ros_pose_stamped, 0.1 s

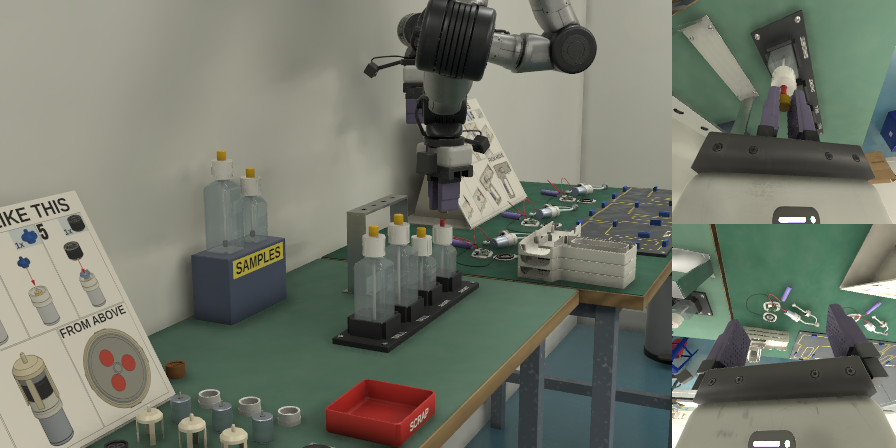R 196 -193 282, 0 0 -100, 0 -100 0, 94. L 127 148 162, 0 0 -100, -64 77 0, 14. Base. Camera 65 1759 479, 15 -96 -21, -99 -15 -2
right_pose: {position: {x: 0.1962, y: -0.1932, z: 0.2816}, orientation: {x: 1.000, y: 0.000, z: 0.000, w: 0.000}}
right_gripper: {position: 0.0940}
left_pose: {position: {x: 0.1272, y: 0.1479, z: 0.1620}, orientation: {x: 0.342, y: -0.940, z: 0.001, w: 0.001}}
left_gripper: {position: 0.0141}
base: {forward: 0.0000, left: 0.0000, turn_left: 0.000}

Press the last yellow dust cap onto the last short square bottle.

right_pose: {position: {x: 0.1961, y: -0.1933, z: 0.2816}, orientation: {x: 1.000, y: 0.000, z: 0.000, w: 0.000}}
left_pose: {position: {x: 0.1285, y: 0.1491, z: 0.1508}, orientation: {x: 0.342, y: -0.940, z: 0.001, w: 0.001}}
left_gripper: {position: 0.0003}
